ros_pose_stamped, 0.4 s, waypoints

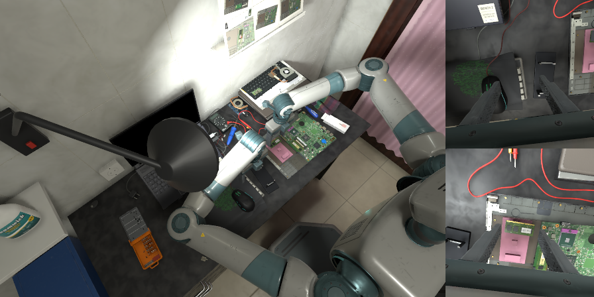R 592 -158 54, -1 1 -100, -5 -100 -1, 78. L 524 76 119, 0 0 -100, 0 -100 0, 80. Base. Camera 243 392 1131, 39 -27 -88, -64 -76 -5
right_pose: {position: {x: 0.5915, y: -0.1578, z: 0.0544}, orientation: {x: -1.000, y: 0.026, z: 0.003, w: 0.004}}
right_gripper: {position: 0.0779}
left_pose: {position: {x: 0.5235, y: 0.0758, z: 0.1188}, orientation: {x: -1.000, y: 0.002, z: 0.001, w: 0.002}}
left_gripper: {position: 0.0798}
base: {forward: 0.0000, left: 0.0000, turn_left: 0.000}

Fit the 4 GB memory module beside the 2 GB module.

right_pose: {position: {x: 0.5903, y: -0.1569, z: 0.0285}, orientation: {x: -0.999, y: 0.040, z: 0.001, w: 0.001}}
left_pose: {position: {x: 0.5236, y: 0.0758, z: 0.1186}, orientation: {x: -1.000, y: 0.002, z: 0.001, w: 0.002}}
base: {forward: 0.0000, left: -0.0001, turn_left: 0.000}
